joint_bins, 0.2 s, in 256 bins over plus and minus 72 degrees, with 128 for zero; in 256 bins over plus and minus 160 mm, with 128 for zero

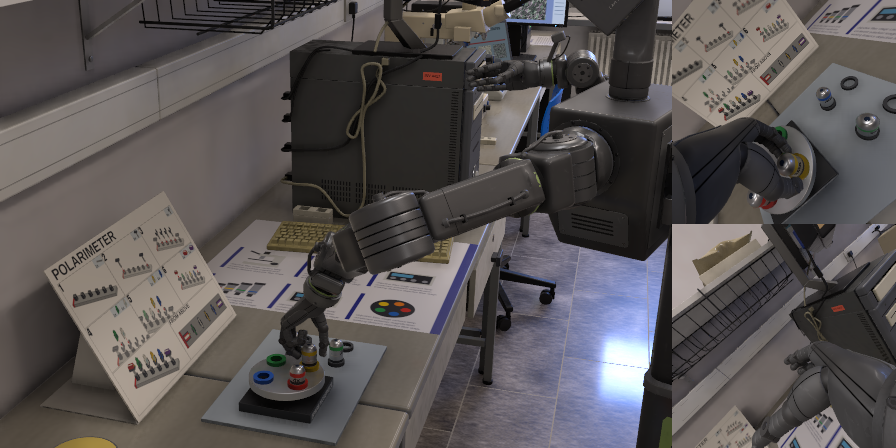R joints 7 42 33 139 69 -68 91, 442 -272 471, 48 86 -15, 87 -49 -6, 81, tips 13 -10 103, 18 89 104, 3 90 105, -11 90 102, -24 88 86. L joints 79 72 -111 113 46 -53 76, 447 334 94, -19 -6 -98, -94 -26 20, 32, tips 13 -17 105, 20 -62 105, 5 -61 105, -8 -33 55, -18 -33 50. Torso joints 779. Base. Camera -402 1450 871, 54 -76 -36, -81 -58 0

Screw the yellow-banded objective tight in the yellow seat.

128 128 128 128 128 128 128 255 128 128 128 128 128 128 128 128 128 128 128 128 128 128 128 126 120 131 126 133 104 171 99 128 128 128 128 128 128 128 128 128 128 128 128 128 128 128 129 128 128 128
